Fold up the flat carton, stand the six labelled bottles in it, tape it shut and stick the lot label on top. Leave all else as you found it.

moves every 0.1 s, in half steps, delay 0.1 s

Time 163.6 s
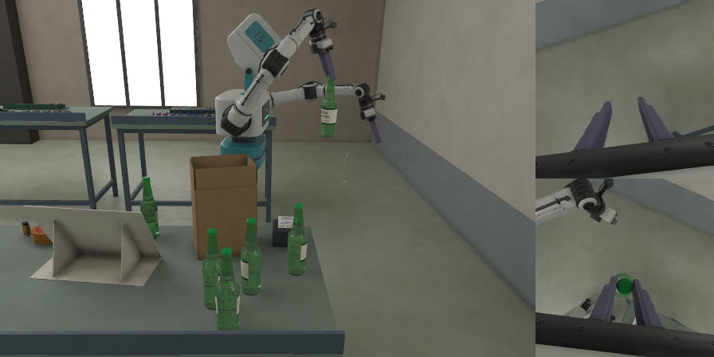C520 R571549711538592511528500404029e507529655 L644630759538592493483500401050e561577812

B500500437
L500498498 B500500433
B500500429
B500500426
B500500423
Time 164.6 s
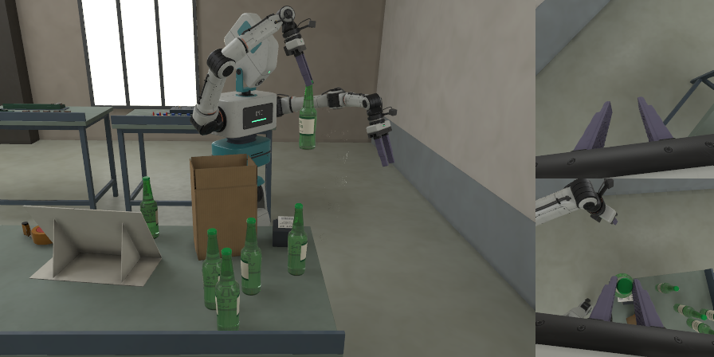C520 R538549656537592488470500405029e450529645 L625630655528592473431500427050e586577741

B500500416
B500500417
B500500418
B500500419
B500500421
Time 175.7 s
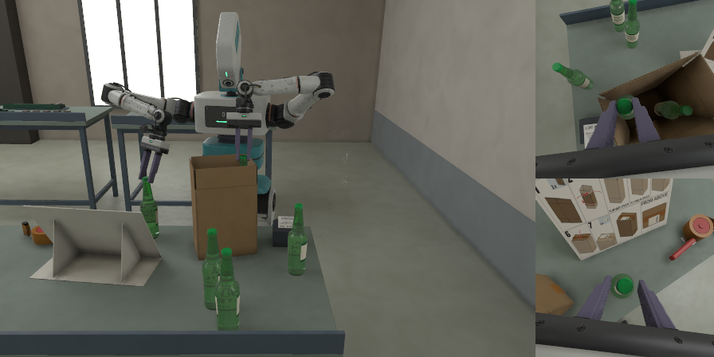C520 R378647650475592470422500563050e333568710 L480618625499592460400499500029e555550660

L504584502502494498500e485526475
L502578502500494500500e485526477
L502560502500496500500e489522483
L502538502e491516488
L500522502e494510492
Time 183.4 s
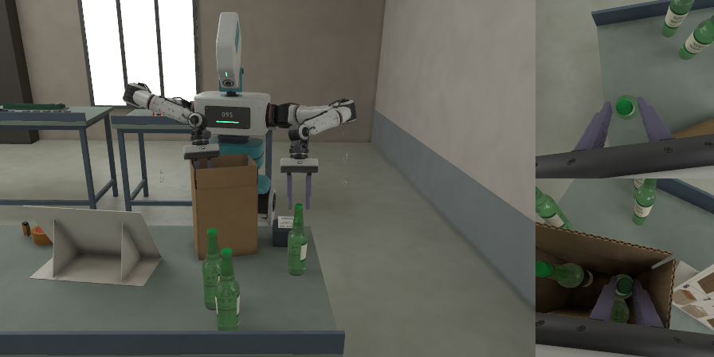C520 R445644615512592463405500468029e370563670 L531647585501592461400500498050e580576667

R500498502e500496502
Re498496502
L500500500
hold
hold
R500500500500500500510 L500500500500500500460
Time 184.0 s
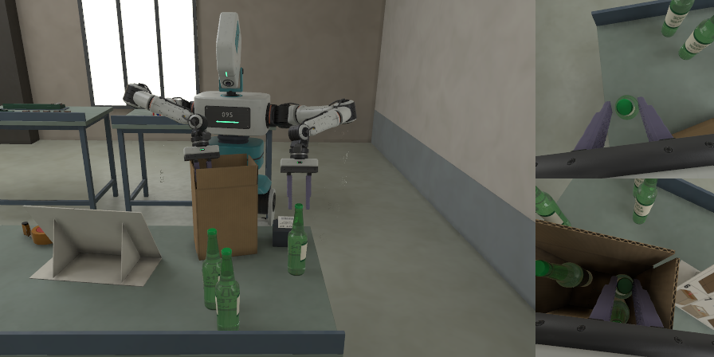C520 R445645615512592463405500468029e371563670 L531647585501592461400500498050e580576667

R500500500500500500509 L500500500500500500460
L500500500500500500460
hold
hold
L500500502500500500467
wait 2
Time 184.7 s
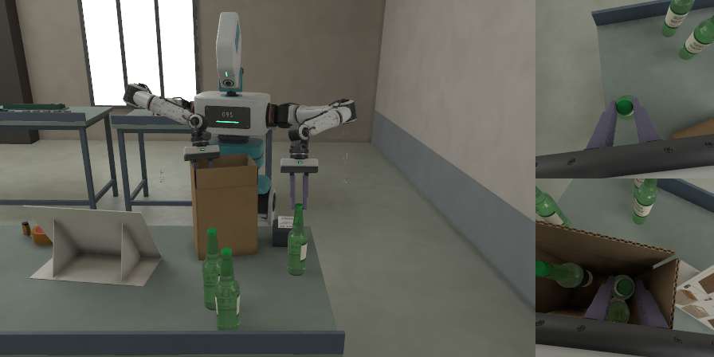C520 R445645615512592463405500468038e371563670 L531647585501592461400500498029e580576667

R500488502 L500490500
R500464502 L500476500
R500430500 L498448500
R498398500e497458522 L496418500496502500500
R496384502500502500500e500452526 L491394513496506500500
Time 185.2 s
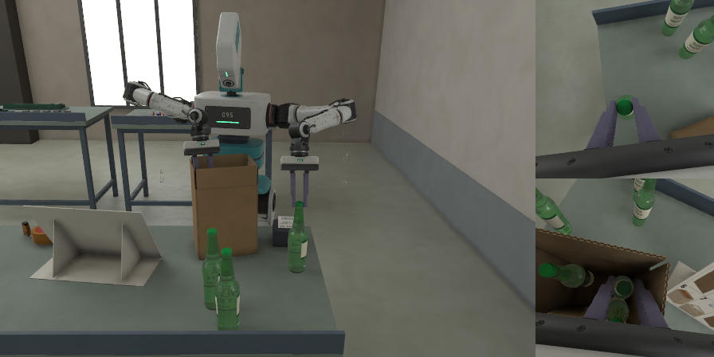C520 R445637615512592463405500468038e370560672 L531643585501593462400500498029e580575668

R492380504500504500500e502454526 L486384529498512500500
R465406514502510498500e480466533 L478382541498514500500
R424452531504518494500e441488548 L475386548498514500500
R394490540506520494500e413508557 L471388552498512500500e501466522
R384508543506518494500e408522563 L469390556498512500500e497462520
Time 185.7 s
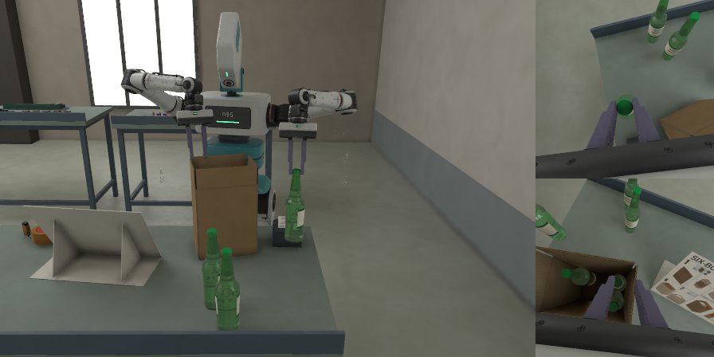C520 R437611618511592463403502475038e364551681 L527614594497592462400500508029e581566672

R386514543506516494500e412530567 L469392558498512500500e495462516
R386516543506516496500e418536571 L469394558498510500500e489462515
R384518543506518498500e428538574 L467394558498510500500e485458513
R384520543506520498500e436542578 L463394558498510500500e481456511
R386518543506522498500e445544579 L461396558498512500500e475454511
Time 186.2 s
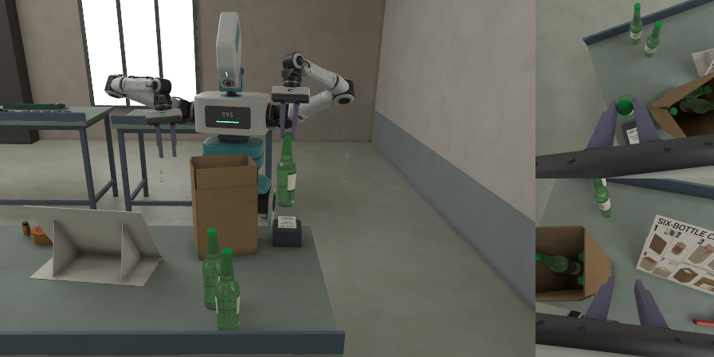C520 R405615630511593465401509492038e340559701 L519586609493592463402500519029e578556676

R386518543508524498500e454546577 L457398559498512500500e471452512
R386516543508526498500e462548576 L449402559498512502500e465450510
R384514545506528500500 L439408560498514502500e459448510
R384514545506530500500 L427420556496516500500e450450507
R384514545506534500500 L415434553496520500500e444452503
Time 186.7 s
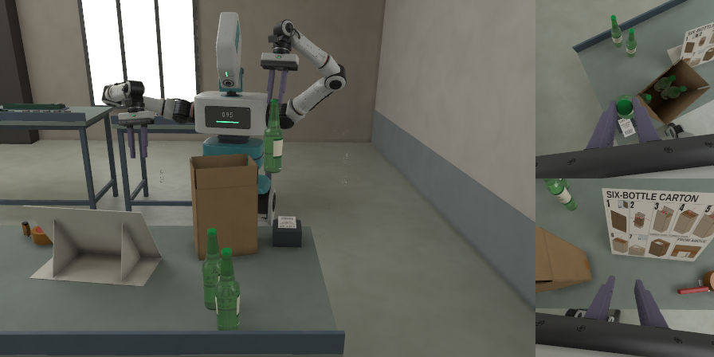C520 R374619642506595468402512516038e328573724 L506559626488593464405499531029e568542678

R384514545506536502500 L401456548498522500500e442458497
R384512545508536502500 L390480538498524500500e441466491
R385510547508538504500 L398492530498522500500e445476491
R383510549506540504500 L423490525498516500500e456482495
R385506551506542504500 L457488519500510500500e472488498
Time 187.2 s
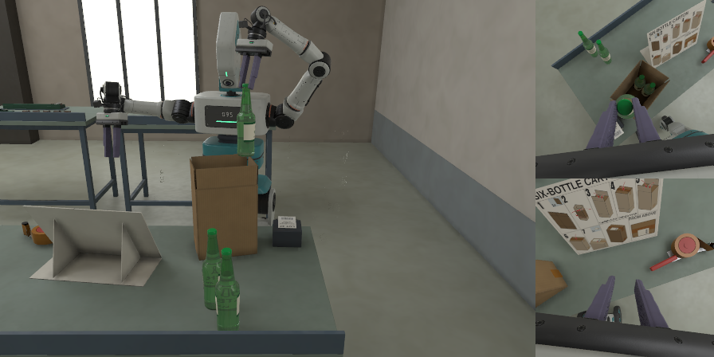C520 R339624657496597474415510551038e325589742 L477550639480592467414500551029e549530677

R385506551506544506500 L486490509e490496501
R385504551504546508500 L500494502e500500502
R385504555504546508500 Le502500502
R385504557504546508500
R385504557504548508500
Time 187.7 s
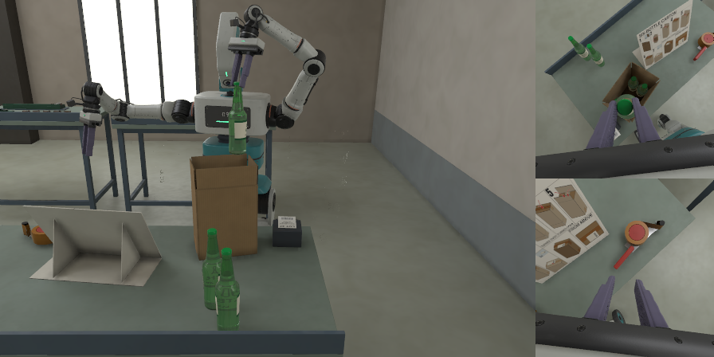C520 R311625670485597482439505579038e326595749 L474549640479592467416500554029e548530677

R387502559505548510500
R387502561503548512500
R389502563503546512500
R390502565501544512500
R390502565501542514500e500502496
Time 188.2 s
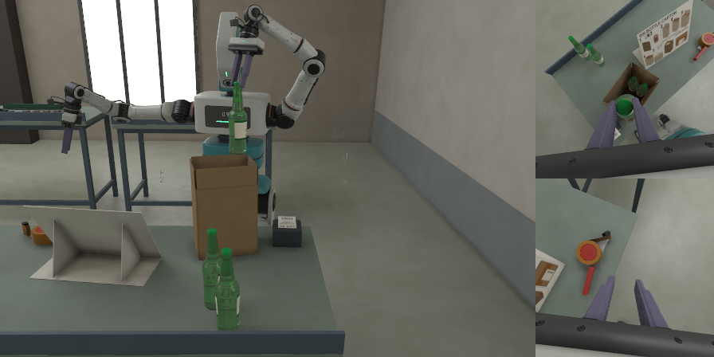C520 R281627687473596495479499598038e327596751 L474549641479592467415500553029e548530677

R392504566501540514500e500502494
R392504564499536514500e497494490
R392506564499532512500
R403506556499528510500
R426502538498520508500
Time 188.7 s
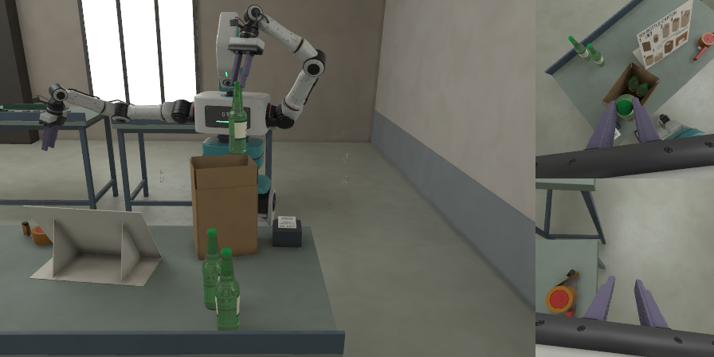C520 R252630706465594506515499599038e326595749 L474549641479592467415500553029e548530677

R453498521500512508500
R478496507
hold
hold
R498498498
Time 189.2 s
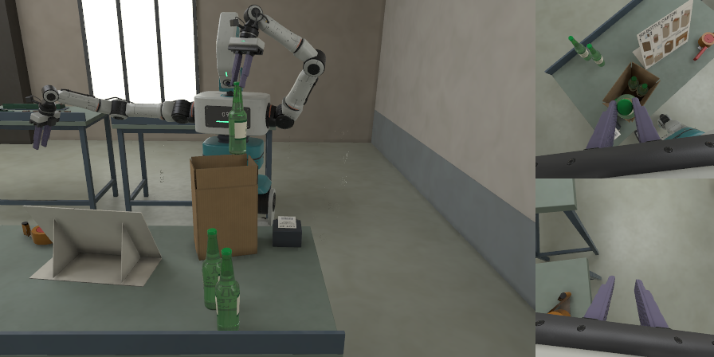C520 R241630712462592510526500597038e326591746 L474549640479592467415500553029e548530677

hold
hold
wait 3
R500500498
L500494502498500502500
hold
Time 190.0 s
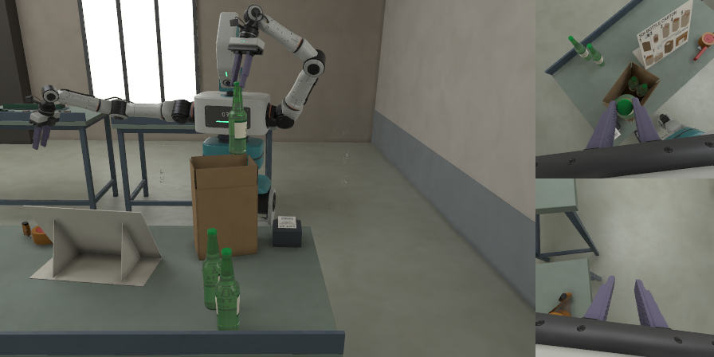C520 R241630712462592510525500597038e326591745 L474549641479592467415500553029e548530677

hold
L500514502500498500500
L500538500500494500500
L502562500500490500500
L502578502500486498500e526516496
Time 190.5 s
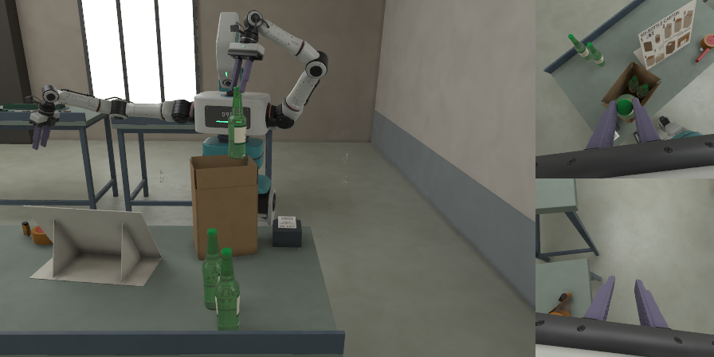C520 R241630712462592510525500597038e326591745 L474558640480592466413500550029e552532675

L502588504502484498500e522514499
L502592504502480498500e516514495
L502594504500476500500e510512491
L502598504500472500500e502506492
L504596506502468500500e492502492
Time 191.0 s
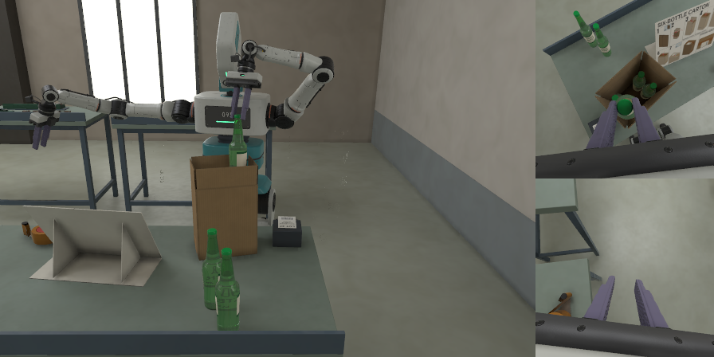C520 R241630712462592510525500597038e326591745 L474582641486592462406499533029e556536674

L507596510502468498500e483500489
L507592512502470498500e479498487
L507590512502472498500e475496485
L507586510500480500500e475502481
L504586506500486500500e475506475
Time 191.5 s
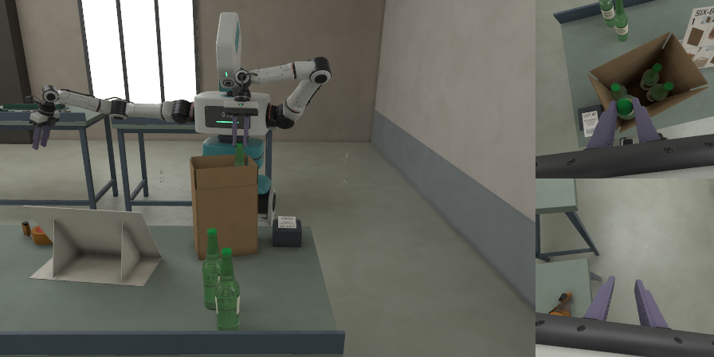C520 R241630712462592510525500597038e326591745 L476612643498592460400499505029e551537669

L502586504502490500500e468510472
L502586506502490498500e462512468
L502584506500490498500e458514468
L502580504500492498500e458516468
L502562504502494500500e467516476
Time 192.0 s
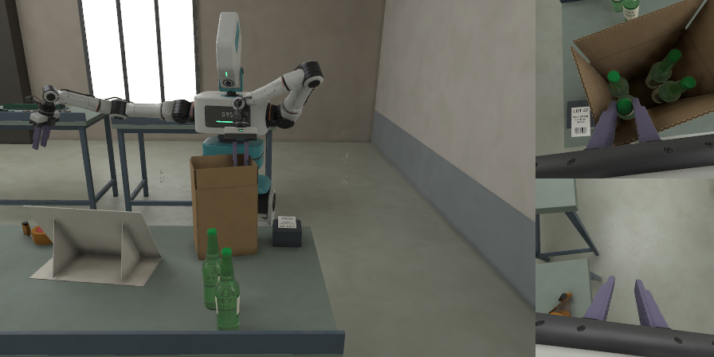C520 R241630712462592510525500597038e326591745 L476635643501592460400499496029e543539662

L502540506
L502524506
L502514504
L502506504
hold
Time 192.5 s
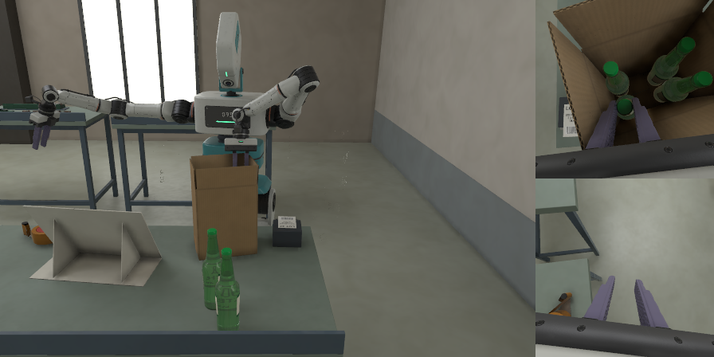C520 R241630712462592510525500597038e326591745 L476645643501593462400499493029e538543657

hold
hold
L500496502500500500500
hold
hold
hold
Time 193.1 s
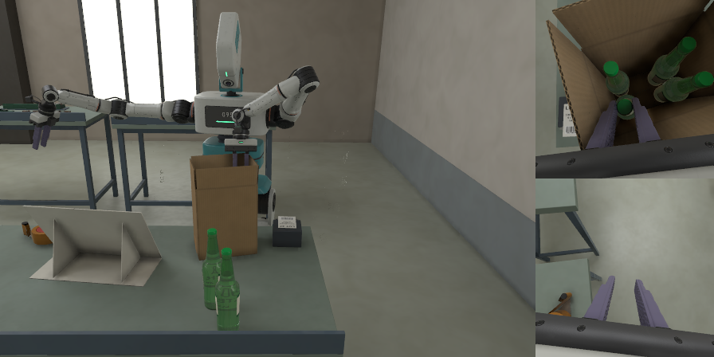C520 R241630712462592510525500597038e326591745 L476645643501593462400499493029e539544657

L500500502500500500510
L500500502500500500509
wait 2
L504492504498502498500
L504476504496502496500
L504450506
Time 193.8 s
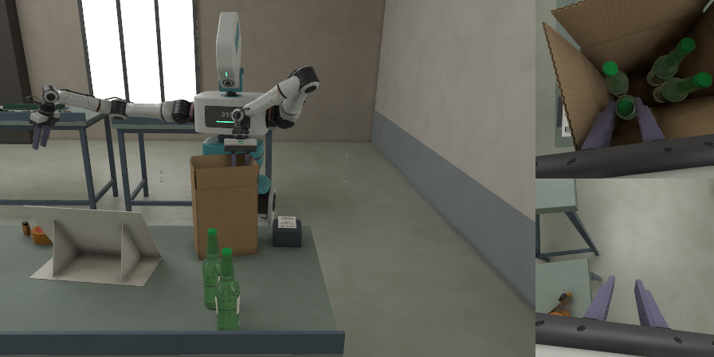C520 R241630712462592510525500597038e326591745 L476644643501593462400498493037e539543658

L504420506
R500498502 L502400504
L502396502e531470544
L502396500e525472543
L500396500e520478537
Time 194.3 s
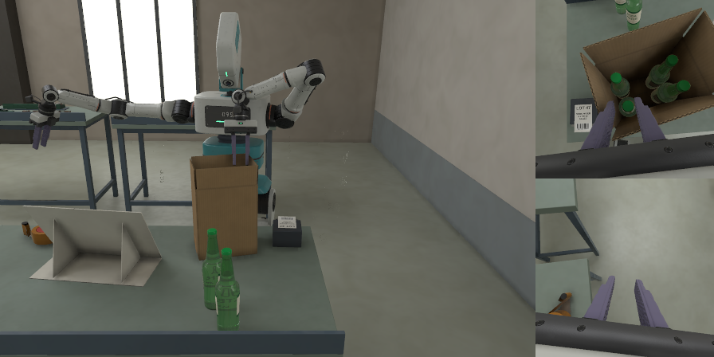C520 R241630712462592510525500597038e326591745 L477623644502592461400499493038e546537666

L500408500e512484529
L500432500
L500458500
L500482498
L500496498
